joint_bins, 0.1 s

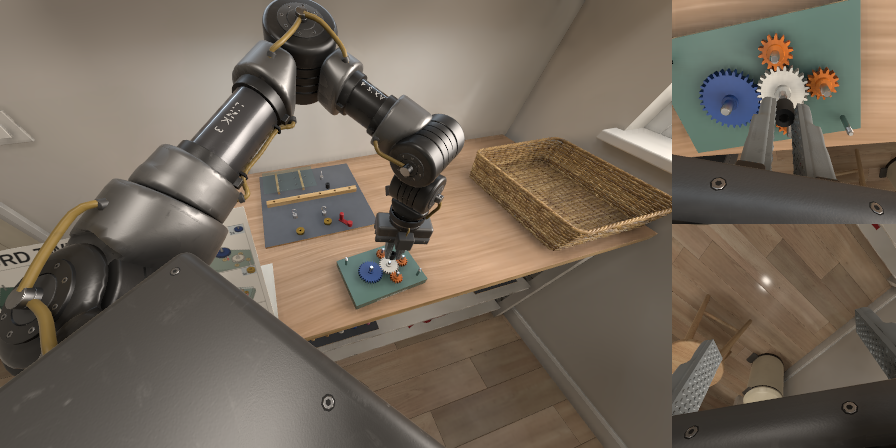R joints 140 49 -123 129 -77 29 -123, 402 -339 1071, -1 0 -100, 96 29 0, 110. L joints 111 12 -113 115 -65 11 41, 448 95 929, 0 1 -100, 50 -87 -1, 15. Torso joints 698. Base. Head 33 49. Camera 115 43 1391, 55 36 -75, 55 -83 0

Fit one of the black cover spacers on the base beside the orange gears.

128 128 128 128 128 128 128 255 127 118 129 116 128 131 122 17 128 128 128 128 128 128
